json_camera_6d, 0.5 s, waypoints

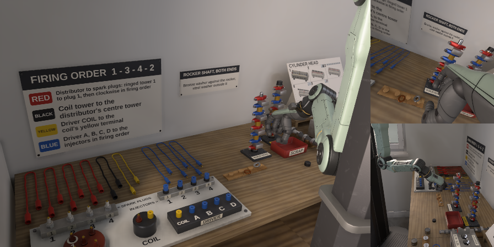R 352 64 1217, -26 91 32, -33 -40 86, 24, tips 22 26 129, 23 87 130, 7 52 89, -13 49 79. Base. Camera 1501, 2 -91 -41
{"arm": {"position": [0.352, 0.064, 1.217], "rotation": [-0.910, -0.115, -0.399, -0.327, -0.395, 0.859], "gripper": 0.024, "thumb": [0.022, 0.026, 0.129], "index": [0.023, 0.087, 0.130], "middle": [0.007, 0.052, 0.089], "ring": [-0.013, 0.049, 0.079]}, "base": [0.000, 0.000, 0.000]}

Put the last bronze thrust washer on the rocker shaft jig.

{"arm": {"position": [0.261, 0.182, 1.248], "rotation": [-0.863, 0.004, -0.505, -0.470, -0.372, 0.800], "gripper": 0.024, "thumb": [0.023, 0.026, 0.129], "index": [0.023, 0.087, 0.130], "middle": [0.007, 0.052, 0.089], "ring": [-0.013, 0.049, 0.079]}, "base": [0.000, 0.000, 0.000]}
